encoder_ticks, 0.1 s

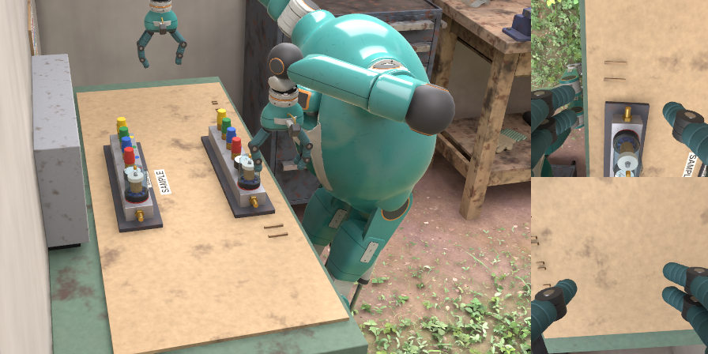R joints 130 92 -106 111 112 -86 48, 421 -335 201, 0 0 -100, 99 -14 0, 74, tips 0 -46 145, 12 45 146, -12 45 147. L joints 105 98 -69 130 -66 92 50, 338 295 202, 0 0 -100, 99 -11 0, 75, tips 0 47 146, 12 -46 147, -12 -45 147. Torso joints 458. Base. Camera 909 1496 973, -35 -78 -52, -92 39 5
3532,3098,840,3306,3326,1071,2592,74,0,-46,145,12,45,146,-12,45,147,3239,3167,1261,3522,1296,3100,2615,75,0,47,146,12,-46,147,-12,-45,147,458,0,0,2048

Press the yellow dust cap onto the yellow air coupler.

3532,3098,840,3306,3326,1071,2592,74,0,-46,145,12,45,146,-12,46,146,3230,3181,1259,3521,1289,3099,2598,75,0,47,146,12,-45,147,-12,-46,146,458,0,0,2048
